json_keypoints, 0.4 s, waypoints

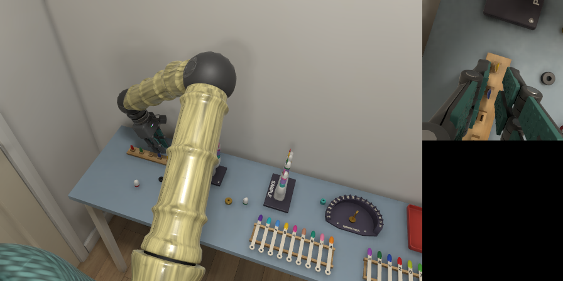R 787 -83 864, -3 -35 -94, -97 24 -6, 18. Base. Camera -42 -338 1824, 67 5 -74, 8 -100 0
{"arm": {"points": [790.3, -41.1, 976.5, 805.6, -87.6, 865.3, 768.8, -78.4, 862.9]}, "base": [0.0, 0.0, 0.000]}

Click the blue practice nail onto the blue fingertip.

{"arm": {"points": [790.1, -40.5, 952.3, 805.6, -86.8, 841.0, 768.8, -77.5, 838.5]}}
